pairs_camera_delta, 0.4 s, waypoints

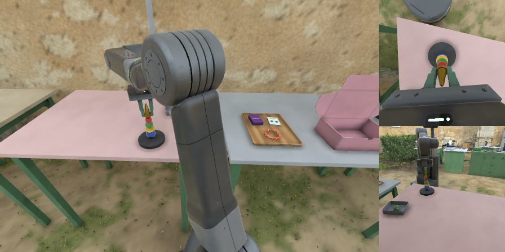R -175 -55 681, 0 81 59, -97 15 -21, 25. Base. Camera 510, 0 -81 -59

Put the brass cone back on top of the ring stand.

position x=+0 y=+3 z=+2 rotation rx=+0.0 ry=+4.4 rz=+3.3 grip=-11 | base forward=+1 left=-1 turn_left=+0.0
